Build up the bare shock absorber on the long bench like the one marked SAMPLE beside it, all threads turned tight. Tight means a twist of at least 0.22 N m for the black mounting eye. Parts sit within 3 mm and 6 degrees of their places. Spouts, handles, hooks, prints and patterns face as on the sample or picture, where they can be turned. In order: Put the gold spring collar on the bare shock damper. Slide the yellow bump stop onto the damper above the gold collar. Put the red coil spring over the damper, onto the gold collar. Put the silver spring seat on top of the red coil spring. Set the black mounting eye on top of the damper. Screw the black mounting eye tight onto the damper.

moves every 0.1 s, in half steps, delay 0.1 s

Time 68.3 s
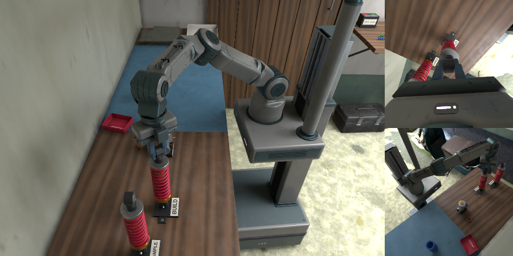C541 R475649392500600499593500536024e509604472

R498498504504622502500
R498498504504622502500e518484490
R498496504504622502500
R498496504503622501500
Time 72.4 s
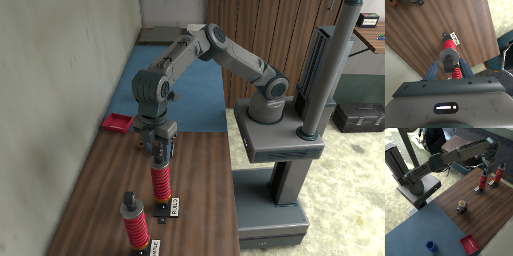C541 R475649392499600500596501473052e511602471

R502500499500378500500
R501500502501378497500e482522505
R500500500501380497500
R499502498502380499500
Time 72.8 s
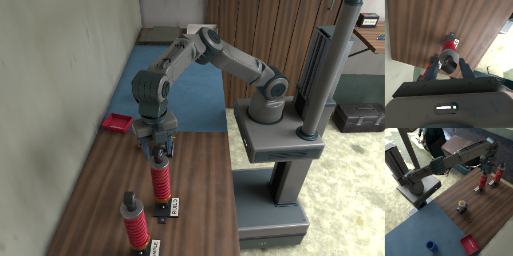C541 R475649392500600500581500559052e508606472

R502500499500378500500e487518502
R501500502500378500500
R498500501501378497500
R502500499501378497500e490520499
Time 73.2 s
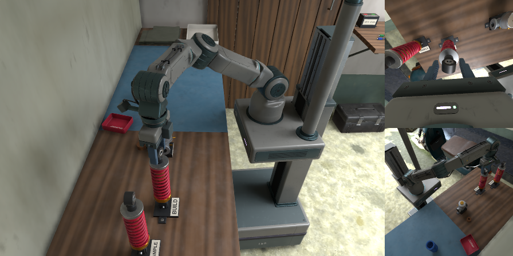C541 R474650392499600500505500600052e506609472

R503500498499378498500
R498500501500378500500e487520502
R499498503500378500500
R500502500502406499500
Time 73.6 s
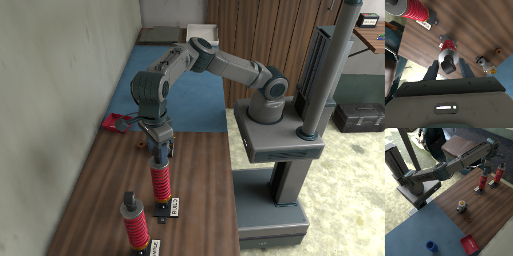C541 R474649392499600500425499566052e503613472

R500500500500452500500
hold
hold
hold
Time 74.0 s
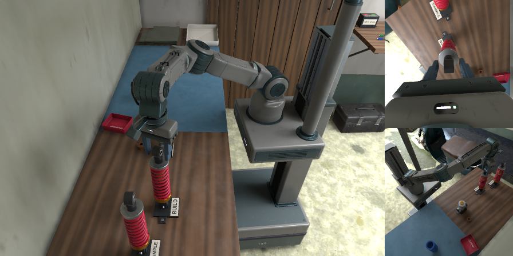C541 R475649392499600500408499539052e503613472

R500500500500502500465
hold
hold
hold
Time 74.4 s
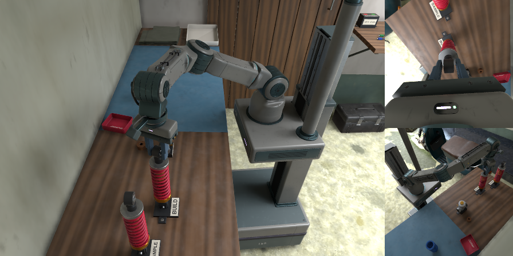C541 R475649392499600500408499539024e503613472

hold
hold
R500500500500524500490
R500500500500566500500e503496498
R500500500500596500500
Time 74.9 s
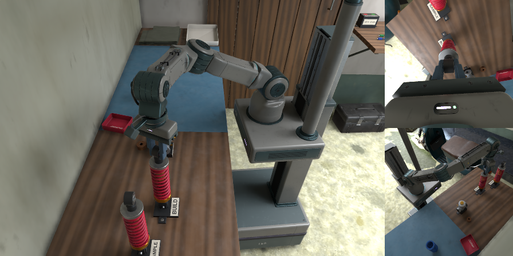C541 R475649392500600500419500558024e503613472

R500500500501608502500
R498500501501610502500e510486501
R498500501501608502500
R498500501501584502500
